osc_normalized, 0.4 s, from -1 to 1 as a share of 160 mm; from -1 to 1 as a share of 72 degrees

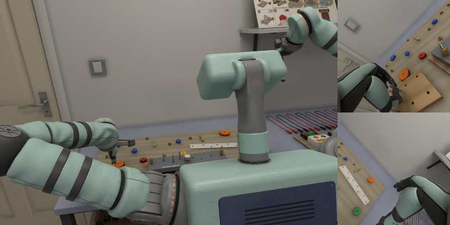R 460 -256 1189, 0 0 -100, 100 0 0, 81, tips 13 -10 103, 18 89 104, 3 90 105. L 443 355 931, 9 2 -100, -99 -14 -9, 0, tips 14 -30 90, 16 -45 91, 6 -37 55. Base. Camera -299 228 1382, 93 -11 -36, -14 -99 -6

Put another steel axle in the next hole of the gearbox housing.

[0.003, -0.001, -0.001, 0.000, 0.000, 0.000, -1.00, 0.000, 0.000, 0.000, 0.000, 0.000, 0.000, 0.000, 0.000, 0.000, 0.052, -0.494, 0.143, -0.006, 0.001, 0.034, 1.00, 0.002, -0.008, 0.001, 0.000, 0.000, 0.000, 0.000, 0.000, 0.000, 0.000, 0.000, 0.000]
